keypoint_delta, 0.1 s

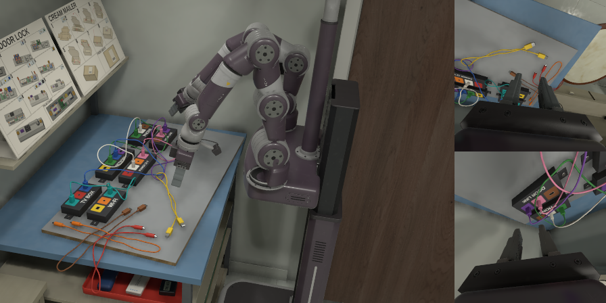R -156 905 1840, -47 76 45, -71 -2 -70, 36. L -104 871 1293, -24 97 2, -9 0 -100, 36. Base. Camera 1074, 3 51 86, 100 -6 0

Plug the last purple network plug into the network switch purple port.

R520497505482504484495504473 L500500500501500500501500500 B500500500
